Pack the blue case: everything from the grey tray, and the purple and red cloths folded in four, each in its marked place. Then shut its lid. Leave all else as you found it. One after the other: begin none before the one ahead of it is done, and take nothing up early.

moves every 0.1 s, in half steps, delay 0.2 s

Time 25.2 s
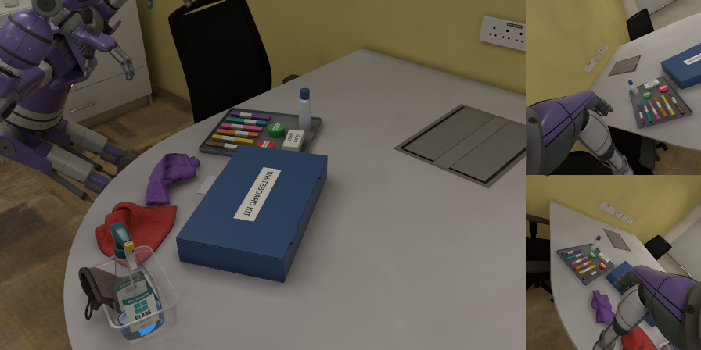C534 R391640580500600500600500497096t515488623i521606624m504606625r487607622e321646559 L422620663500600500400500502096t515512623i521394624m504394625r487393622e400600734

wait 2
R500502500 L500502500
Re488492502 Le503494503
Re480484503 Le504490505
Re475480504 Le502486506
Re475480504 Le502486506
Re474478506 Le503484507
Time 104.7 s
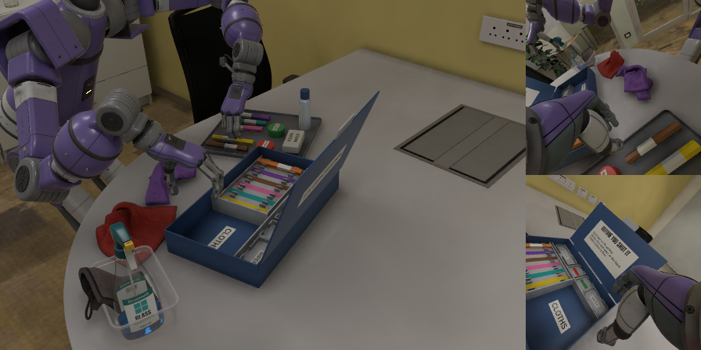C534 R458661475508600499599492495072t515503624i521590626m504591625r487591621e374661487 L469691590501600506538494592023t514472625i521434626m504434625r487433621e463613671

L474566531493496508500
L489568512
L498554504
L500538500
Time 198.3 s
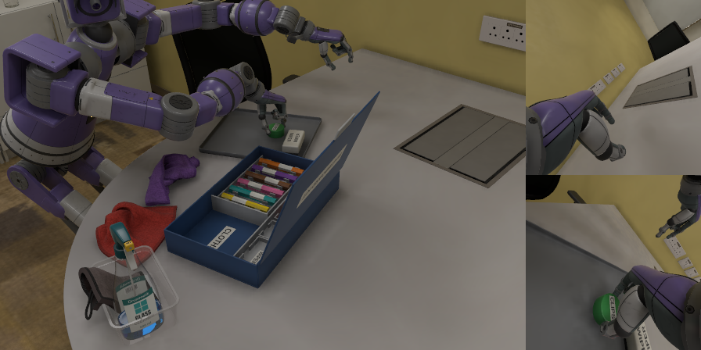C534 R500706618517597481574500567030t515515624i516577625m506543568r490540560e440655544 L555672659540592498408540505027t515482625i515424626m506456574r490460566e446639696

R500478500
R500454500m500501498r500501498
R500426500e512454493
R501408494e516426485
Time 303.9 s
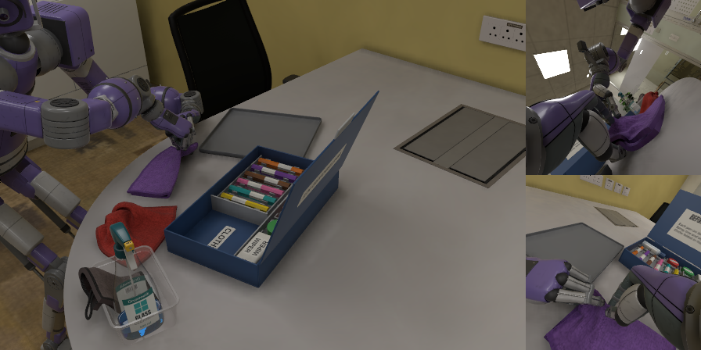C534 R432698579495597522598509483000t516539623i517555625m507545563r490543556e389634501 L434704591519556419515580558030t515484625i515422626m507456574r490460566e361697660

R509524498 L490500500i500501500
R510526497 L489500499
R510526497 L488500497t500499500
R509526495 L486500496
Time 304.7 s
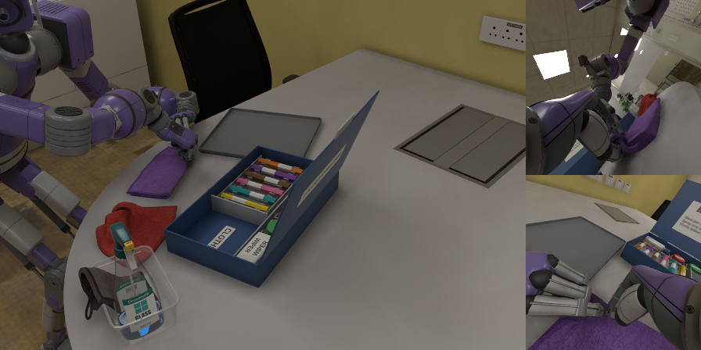C534 R435707578495597522598509483000t516539623i517555625m507545563r490543556e389639502 L430704590519556419515580558029t515483625i515423626m507456574r490460566e358697661

hold
R500500500 L499500498
hold
hold
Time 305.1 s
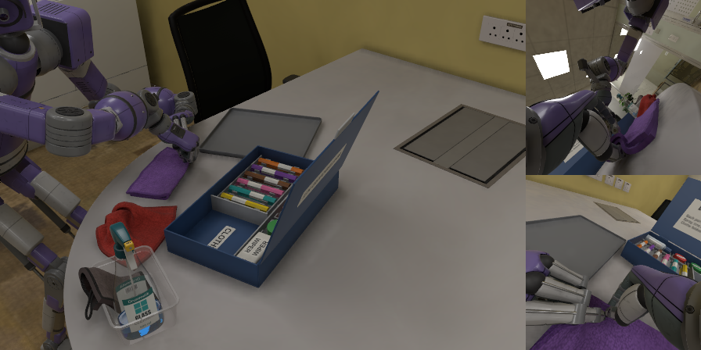C534 R436708578495597522598509483000t516539623i517555625m507545563r490543556e389640502 L429704589519556419515580558028t515483625i515424626m507456574r490460566e357697661

hold
L502502499503500500500t500497500i500503500
L503502497t501489498i501511498m500500498r500500498
L505502496504502499500t500495500i500504500m499500500r500500499
L503502497504502499500t501490498i501510498m500500499r500500499
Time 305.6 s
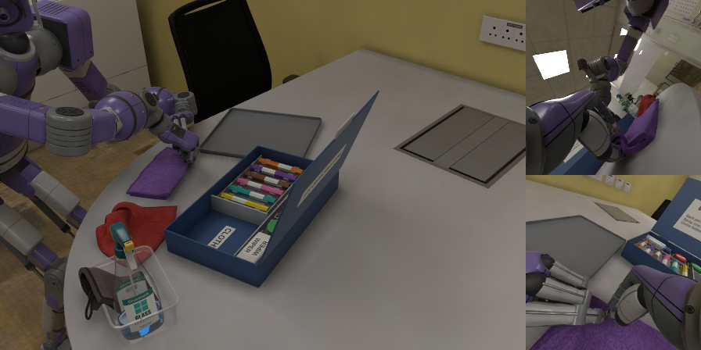C534 R436708578495597522598509483000t516539623i517555625m507545563r490543556e389640502 L429704589519556419514580559028t515483625i515424626m507456574r490460566e357697661

L503504497504502499500t500501501i499499501m500500501r500500501
L503504497504500499500t500498500i500503500e506494508
L503504500504500499500t501487497i501513497m500500499r500500499
L501504502504502499500t500497500i500503500m500500501r500500501
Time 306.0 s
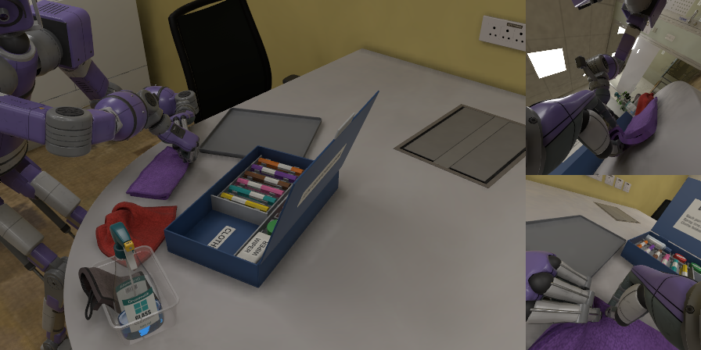C534 R436708578495597522598509483000t516539623i517555625m507545563r490543556e389640502 L430705589518558421516578561014t515474624i516434624m506457573r490460565e359697661

L500504503504502499500
L500504503t500493499i500506499m500500499r500500499
L500504503503500497500t503476491i504524490m500500497r500500497
L501504502504500499500t503470488i505528487
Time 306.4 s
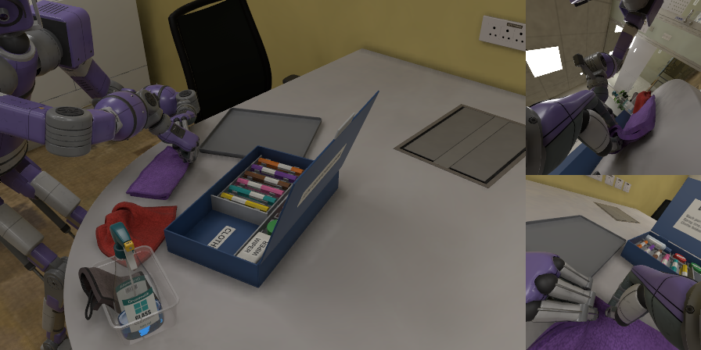C534 R436708578495597522598509483000t516539623i517555625m507545563r490543556e389640502 L430706589518561423517576563008t515470623i516437625m506457574r490460566e360696663

L503504503504502499500t500506502i499493502m500500502r500500501
L501504504504502499500t500493498i500506498m500500501r500500501
L501504504504502499500t502478490i503520490m500500498r500499498
L501502502504500499500t504467483i506531483r500500497
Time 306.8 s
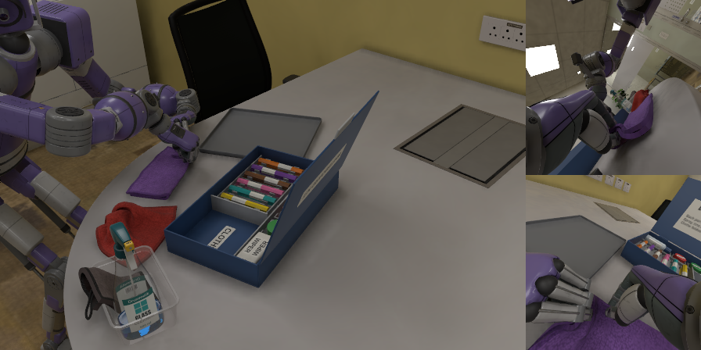C534 R436708578495597522598509483000t516539623i517555625m507545563r490543556e389640502 L430707590518563424518574565000t516462622i517445622m506457572r490460564e360695663

L501500502504500499500m500500497r500500497
L500500500504500499500m500500497r500500497
Lt506470484i505529483m500500497
Lm500500497r500499497
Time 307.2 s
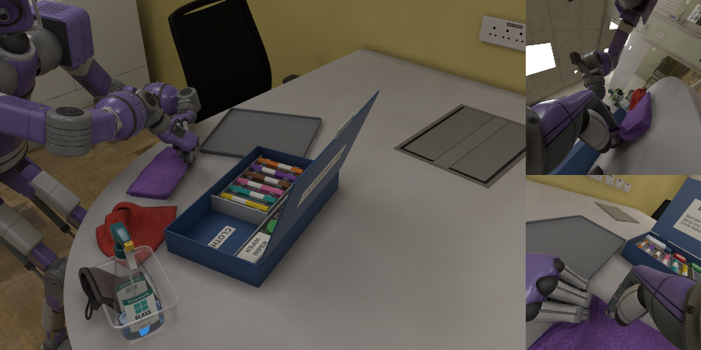C534 R436708578495597522598509483000t516539623i517555625m507545563r490543556e389640502 L431707590518565426519572567000t514459621i518447623m507457570r490459562e361694664

Li506530482m500500497r500499497
Lt507469483m500500497
Lt507468483m500500497r500499498
Lm500499498
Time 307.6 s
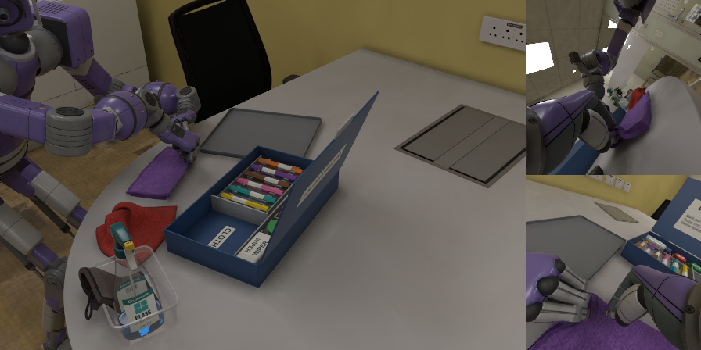C534 R436708578495597522598509483000t516539623i517555625m507545563r490543556e389640502 L431707590518566427519571568000t513459622i517448623m507456566r490458558e361694664

Li507530481m500499498r500499499
Li507531481
R502500499
R504500499t502528487i505473486m500500502r500499502
R507500497t500510496i501490496m500498506r500498506 Lt507467482
R509498498t499492501i499508501m500497508r500498508
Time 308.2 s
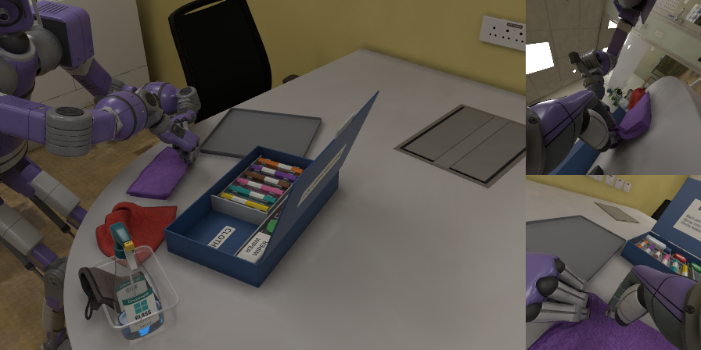C534 R436708578495597522598509483000t516539623i517555625m507545563r490543556e389640502 L431707590518566427519571568000t513459622i517448623m507455563r490457556e361694664

R507498497t499490501i499511501m499499508r500500507
R506496498t499489501i499512501r500499505 Li507532480
R505492496t499496500i499504500m500501503
R501478492t500498500i499502500m500500502r500499501
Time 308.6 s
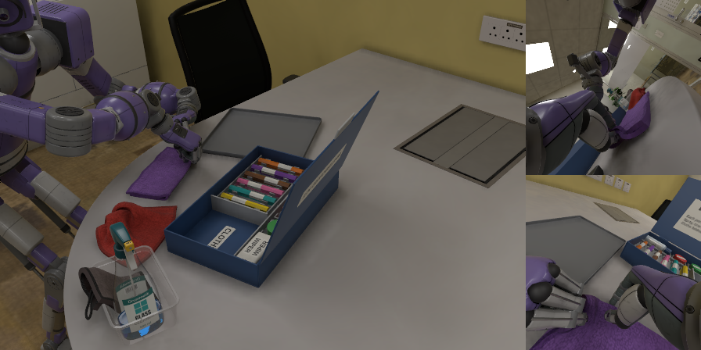C534 R438708577495597522598509483006t515532624i516562625m506543572r490541564e389640502 L431707590518566427519571568000t513459622i517448624m507455563r490457556e361694664

R497466484t500499500
R492452465497494497500i500501500
R486448450493488495500i500501500e477454446
R482456435491480492500e468456438
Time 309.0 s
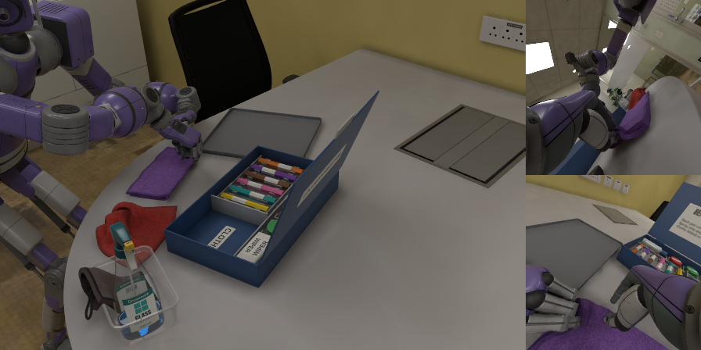C534 R438702575495598522598508483011t515528624i515566626m506543574r490540566e388637500 L431707590518565427519571568000t513459622i517448624m507455563r490457556e361694664

R478470428488474489500t500499500i500501500e459466433
R476476425487472487500i500501500e452472431
R476478425486474488500t500498500i500502500e447474430
R474478423486474488500e441476432
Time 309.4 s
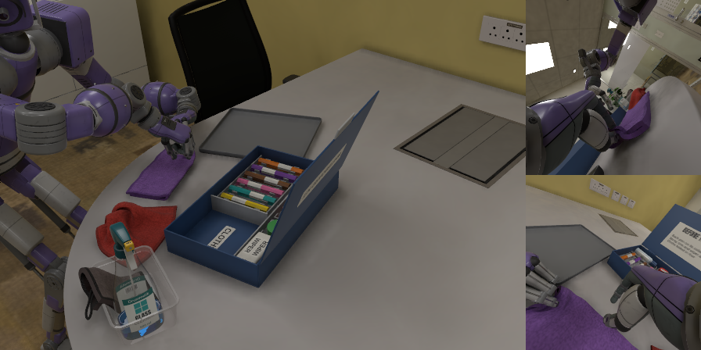C534 R434694561500599514600500498013t515527624i515566625m506543574r490540566e382629487 L431707590518565427519571568000t513459622i517448624m507455563r490457556e361694664

R476476425487472487500e433476433
R474478426488472489500e430476438 Le501500502
R474476423486472488500t501499500i500501500e424476440
R474474423486472488500e419478447 Le502494499
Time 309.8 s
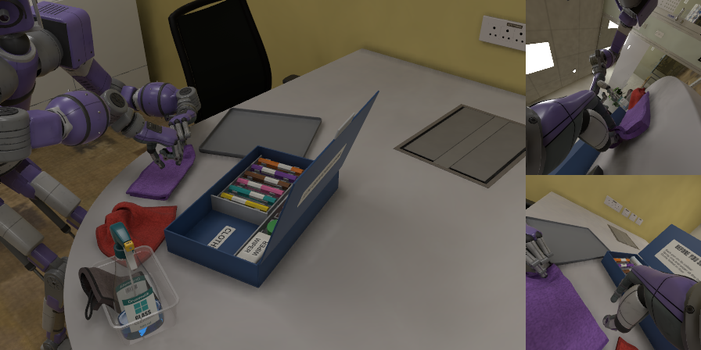C534 R429689544508600506598492518015t515526624i515568625m506543574r490540566e370624473 L431707590518566427519571568000t513459622i517448624m507455563r490457556e361695665

R473482424487474490500t500499500i499502500e414484451
R476478425487474487500i500501500e412480458
R475480428487474487500t500499500i500501500 Le499498498
R480480439490478490500t500499500
